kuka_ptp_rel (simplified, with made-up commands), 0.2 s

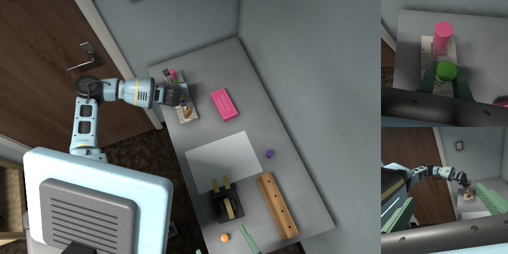R joints 74 31 -22 121 -64 65 -21, 377 -54 442, -15 99 -7, 99 15 -2, 110. L joints 76 83 -74 103 -142 80 108, 431 635 85, 18 65 -74, 97 -26 1, 28. Torso joints 439. Base. Camera 388 -40 1171, 3 38 -92, 94 -34 -11

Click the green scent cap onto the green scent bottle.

R: PTP_REL {A1 -0.42, A2 0.43, A3 0.60, A4 0.53, A5 0.41, A6 0.02, A7 -0.01}
L: PTP_REL {A1 0.85, A2 1.22, A3 1.08, A4 2.03, A5 0.82, A6 1.83, A7 -0.75}
L: GRIP(12.6)
